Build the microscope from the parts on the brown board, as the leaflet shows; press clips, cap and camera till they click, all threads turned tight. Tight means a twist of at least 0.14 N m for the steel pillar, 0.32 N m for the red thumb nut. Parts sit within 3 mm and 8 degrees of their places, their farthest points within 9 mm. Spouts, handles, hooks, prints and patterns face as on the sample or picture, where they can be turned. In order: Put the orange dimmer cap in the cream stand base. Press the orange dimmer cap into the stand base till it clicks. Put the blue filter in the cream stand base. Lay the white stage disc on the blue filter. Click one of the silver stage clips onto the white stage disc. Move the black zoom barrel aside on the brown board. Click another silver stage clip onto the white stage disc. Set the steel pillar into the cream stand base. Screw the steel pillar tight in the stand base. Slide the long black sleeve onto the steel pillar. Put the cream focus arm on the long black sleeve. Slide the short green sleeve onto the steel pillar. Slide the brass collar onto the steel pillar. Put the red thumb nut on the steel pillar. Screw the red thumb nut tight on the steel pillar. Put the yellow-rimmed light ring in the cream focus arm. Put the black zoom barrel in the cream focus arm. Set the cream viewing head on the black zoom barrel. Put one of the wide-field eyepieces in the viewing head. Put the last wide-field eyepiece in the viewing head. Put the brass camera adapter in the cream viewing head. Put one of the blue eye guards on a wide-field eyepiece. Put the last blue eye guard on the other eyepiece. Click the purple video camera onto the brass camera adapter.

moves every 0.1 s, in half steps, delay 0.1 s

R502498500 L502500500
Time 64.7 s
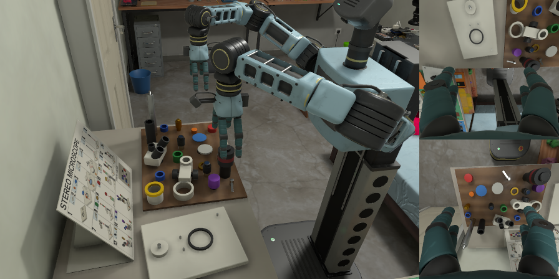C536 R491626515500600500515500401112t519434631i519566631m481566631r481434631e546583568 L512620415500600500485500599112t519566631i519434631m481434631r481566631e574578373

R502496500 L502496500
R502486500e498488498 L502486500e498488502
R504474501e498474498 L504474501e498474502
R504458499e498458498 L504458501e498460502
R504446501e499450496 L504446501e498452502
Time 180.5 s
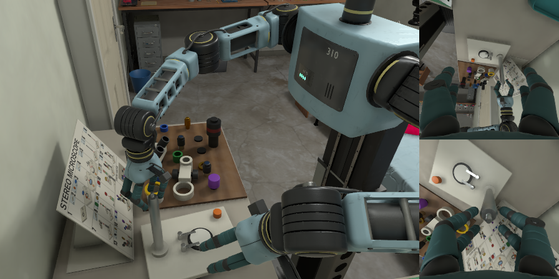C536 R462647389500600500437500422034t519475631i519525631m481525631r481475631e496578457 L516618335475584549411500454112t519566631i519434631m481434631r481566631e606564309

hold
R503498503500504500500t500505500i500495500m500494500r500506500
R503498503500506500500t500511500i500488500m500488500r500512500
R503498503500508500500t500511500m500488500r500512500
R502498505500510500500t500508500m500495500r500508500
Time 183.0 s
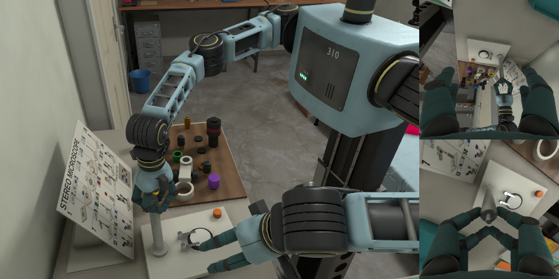C536 R468648382500600500588500548019t518482630i519517631m481505626r481496626e500578450 L516618335475584549411500454112t519566631i519434631m481434631r481566631e606563309

R475496504499652502500
R476496508499652502500
R477498515500654500500
R480498520500654500500
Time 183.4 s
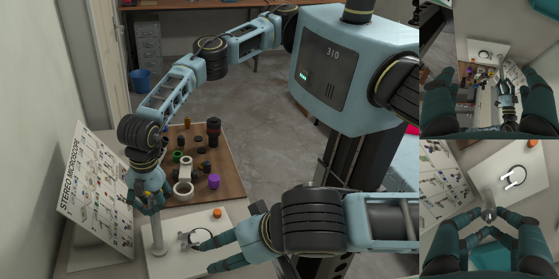C536 R464648381500600500592500462019t518482630i519517631m481505626r481496626e502579447 L516618335475584549411500454112t519566631i519434631m481434631r481566631e606563309

R485498524500652500500
R490496526501648503500
R495496526501630503500
R499498521500606500500
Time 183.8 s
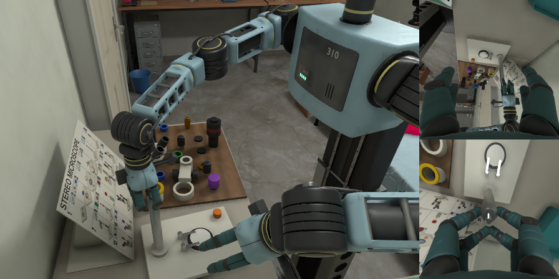C536 R461648384500600500529500404019t518482630i519517631m481505626r481496626e500579450 L516618335475584549411500454112t519566631i519434631m481434631r481566631e606563309

R501496515500566500500
hold
R502496507500510500500
hold
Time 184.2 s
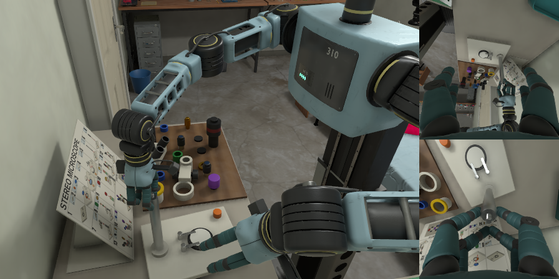C536 R461648386500600500492500400019t518482630i519517631m481505626r481496626e499578452 L516618335475584549411500454112t519566631i519434631m481434631r481566631e606563309

hold
R502496505500500500500
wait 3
R503496503500496500500t500517493i500473487m500482489r500518489
R501496503500490500500t500501500i500501500m500501500r500501500
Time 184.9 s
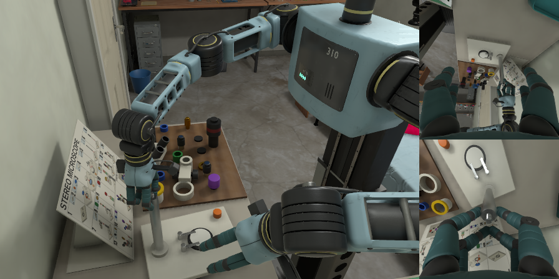C536 R461648386500600500491500400019t518482630i519517631m481505626r481496626e499578452 L516618335475584549411500454112t519566631i519434631m481434631r481566631e606563309

R502498501500478500500t500498500i500502500m500502500r500498500
R503498497500460500500t500496500i500504500m500504500r500496500
R505498491500424500500t500494500i500505500m500510502r500489502
R507498486500388500500t500493501i500505500m500513503r500486503
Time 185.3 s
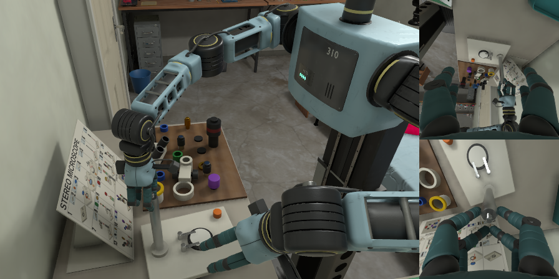C536 R461648386500600500507500400026t519479630i519521631m481509627r481492627e500578451 L516618335475584549411500454112t519566631i519434631m481434631r481566631e606563309

R513498483500364500500t500497500m500512503r500487503
R516498485500354500500i500501500m500509502r500490502
R521498489500350500500t500501500
R524500494500350500500m500504501r500496501
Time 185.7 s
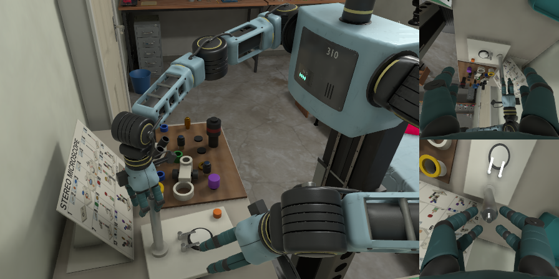C536 R463648382500600500574500433034t519475631i519525631m481522630r481478630e502579447 L516618335475584549411500454112t519566631i519434631m481434631r481566631e606563309

R525500496499350502500
R525498503499350502500
R525498507500350500500
R525498514500352500500
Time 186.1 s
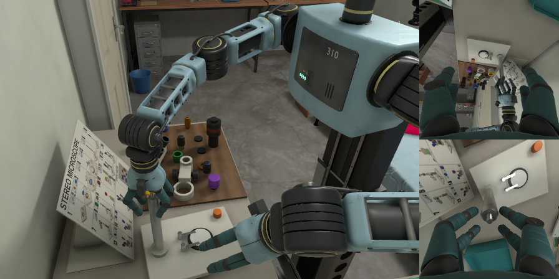C536 R466648381499600500599501514034t519475631i519525631m481524631r481476631e500578450 L516618335475584549411500454112t519566631i519434631m481434631r481566631e606563309

R523498517500352500500
R520498520500352500500
R514498525501350498500
R509498527501350498500
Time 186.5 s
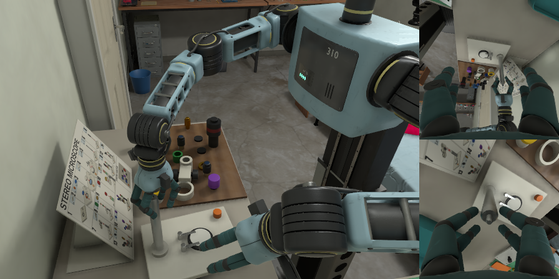C536 R470648383499600500553501585034t519475631i519525631m481524631r481476631e497578455 L516618335475584549411500454112t519566631i519434631m481434631r481566631e606563309

R505498527501350498500
R500498528500350500500
R495500526500350500500
R491500524500352500500
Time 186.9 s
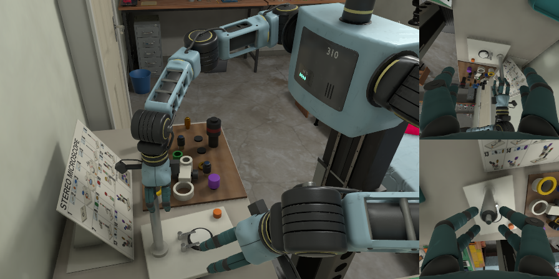C536 R470648387500600500469500595034t519475631i519525631m481524631r481476631e495577459 L516618335475584549411500454112t519566631i519434631m481434631r481566631e606563309

R486500520500352500500
R483498517500350500500
R479498511501350498500
R478498509501350498500
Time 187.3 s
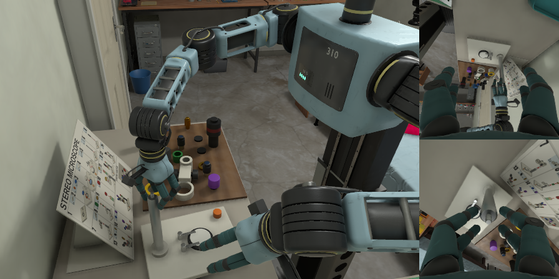C536 R468648390500600500407500537034t519475631i519525631m481524631r481476631e494577461 L516618335475584549411500454112t519566631i519434631m481434631r481566631e606563309

R478498502500350500500
R480498497498354499500
R483498494498370499500
R488500493500392500500
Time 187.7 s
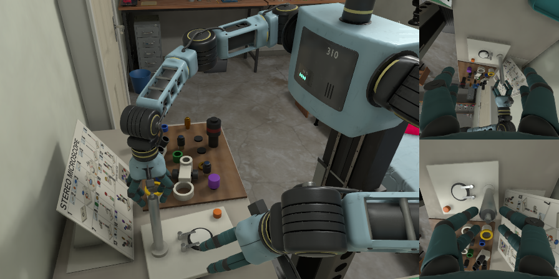C536 R464648390500600500411500454034t519475631i519525631m481524631r481476631e495578458 L516618335475584549411500454112t519566631i519434631m481434631r481566631e606563309

R495500496500430500500
hold
R501498503
hold
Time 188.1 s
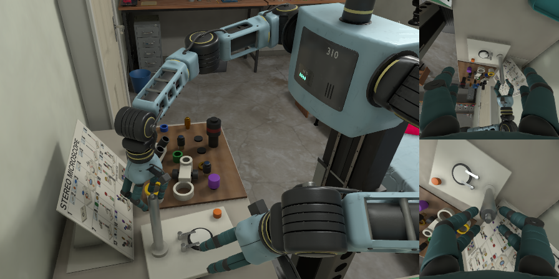C536 R462648389501600500436501424034t519475631i519525631m481524631r481476631e496578456 L516618335475584549411500454112t519566631i519434631m481434631r481566631e606563309

hold
hold
R503498503499502502500t500512500i500487500m500488500r500511500
R503498503499504502500
R502498505500508500500t500512500i500488500m500488500r500512500
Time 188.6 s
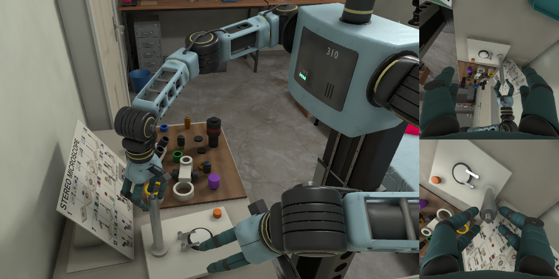C536 R462648389500600500435500424024t519480631i519520632m481520631r481480631e496578457 L516618335475584549411500454112t519566631i519434631m481434631r481566631e606563309

R502498505500510500500t500506497i500490496m500493497r500507497
R502500505500510500500t500518490i500471483m500478486r500522487
R502500505500516500500t500529482i500456468m500465473r500534474
R509498510500556500500t500531481i500455465m500468473r500532474
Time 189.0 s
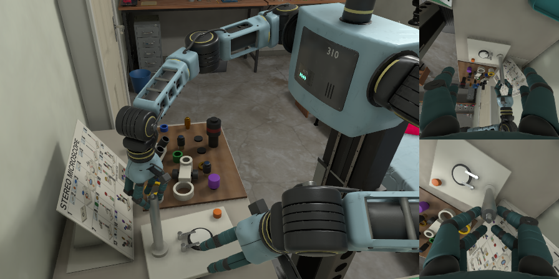C536 R463648389500600500431500427020t519481631i519518631m481505626r481494626e496578457 L516618335475584549411500454112t519566631i519434631m481434631r481566631e606563309

R517496513500600500500t500533481i500455466m500470476r500531476
R523496513499634502500
R524496509500648500500
R526496503500652500500r500530476
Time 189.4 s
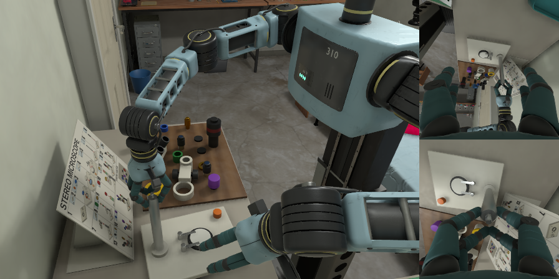C536 R465648390500600500403500475019t518482630i519517631m481505626r481495626e495578460 L516618335475584549411500454112t519566631i519434631m481434631r481566631e606563309

R526496499500654500500
R524496494500654500500
R521496489500654500500
R517496483500654500500
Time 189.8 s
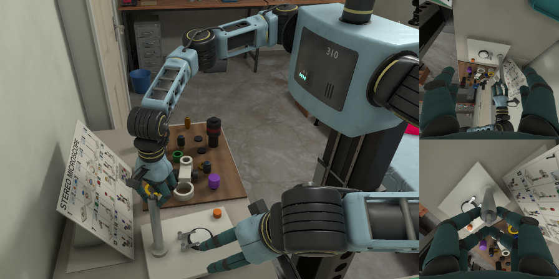C536 R469648390500600501420500560019t518482630i519517631m481505626r481495626e495578460 L516618335475584549411500454112t519566631i519434631m481434631r481566631e606563309

R513498481499654502500
R508498479499654502500
R501496479499654502500
R495496479500654500500
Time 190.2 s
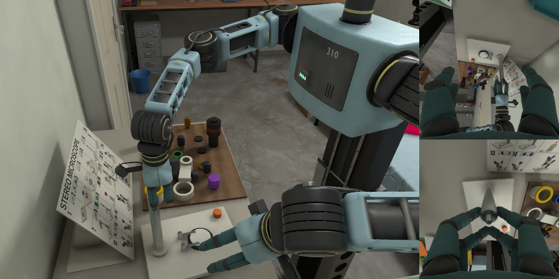C536 R471648386500600501496499600019t518482630i519517631m481505626r481495626e497578456 L516618335475584549411500454112t519566631i519434631m481434631r481566631e606563309

R491496479499654502500
R487496484499652502500
R481496487499652502500t500532482i500454465
R479496492499652502500
